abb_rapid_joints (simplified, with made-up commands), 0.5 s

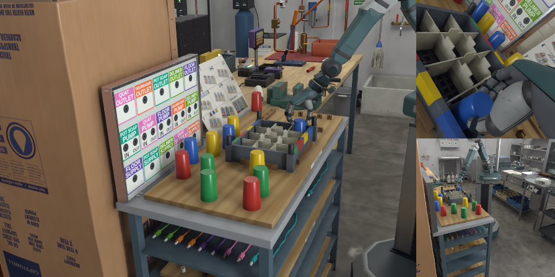R joints 50 25 122 -5 0, 402 -386 111, 0 0 -100, 64 -77 0, 39, tips 15 19 124, 24 73 125, 6 74 125. Torso joints 704. Base. Camera 1746 520 689, -63 -68 -37, -72 70 -5
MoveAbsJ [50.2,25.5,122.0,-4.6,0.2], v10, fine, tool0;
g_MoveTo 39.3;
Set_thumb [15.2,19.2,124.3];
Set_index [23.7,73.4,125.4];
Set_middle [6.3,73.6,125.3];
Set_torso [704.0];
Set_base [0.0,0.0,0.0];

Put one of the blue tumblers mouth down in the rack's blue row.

MoveAbsJ [50.2,25.6,122.0,-4.7,0.2], v10, fine, tool0;
g_MoveTo 52.5;
Set_thumb [15.3,12.3,124.3];
Set_index [23.9,81.2,125.4];
Set_middle [6.3,81.2,125.2];
